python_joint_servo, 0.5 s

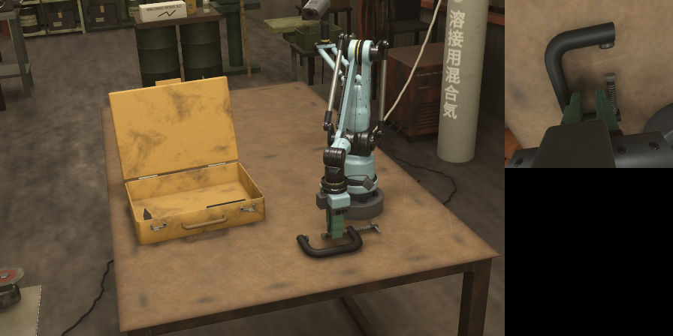R joints -61 -7 143 0 90 52, 106 193 885, 0 0 -100, 15 -99 0, 22. Camera 410 1619 1752, -6 -91 -42, -99 10 -6
arm.servo_j([-1.069, -0.130, 2.488, -0.002, 1.569, 0.915])
arm.gripper.move(0.022)

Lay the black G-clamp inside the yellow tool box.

arm.servo_j([-1.071, 0.096, 2.750, -0.002, 1.569, 0.914])
arm.gripper.move(0.057)
